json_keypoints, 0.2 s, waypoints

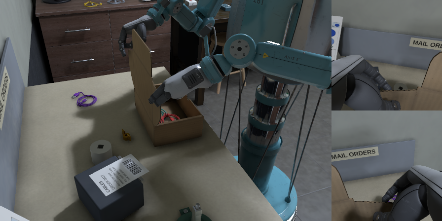R 497 -222 188, 51 50 -71, 71 -71 1, 11, tips 15 28 124, 15 65 125, 6 44 74. L 571 55 189, 18 -68 -71, -97 -25 0, 9, tips 15 -30 125, 15 -65 125, 6 -43 74. Base. Camera 913 575 577, -47 -67 -57, -82 57 1
{"right": {"points": [436.5, -281.7, 272.8, 486.2, -211.0, 188.0, 508.2, -233.1, 188.2], "thumb": [15.4, 28.4, 124.1], "index": [15.3, 65.5, 125.3], "middle": [5.9, 43.7, 73.9]}, "left": {"points": [550.1, 136.9, 274.8, 557.3, 51.5, 189.5, 585.7, 59.0, 189.5], "thumb": [15.4, -29.9, 124.6], "index": [15.3, -65.4, 125.2], "middle": [6.2, -43.2, 74.1]}, "base": [0.0, 0.0, 0.000]}

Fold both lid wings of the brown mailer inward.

{"right": {"points": [436.5, -281.7, 272.7, 487.7, -212.6, 188.0, 506.5, -231.6, 188.1], "thumb": [15.4, 31.0, 124.0], "index": [15.3, 61.5, 125.3], "middle": [5.8, 43.8, 73.5]}, "left": {"points": [550.1, 137.0, 274.9, 560.1, 52.4, 189.5, 583.0, 58.4, 189.5], "thumb": [15.4, -34.9, 124.6], "index": [15.3, -61.4, 125.2], "middle": [5.9, -43.2, 74.6]}, "base": [0.3, 0.2, 0.000]}
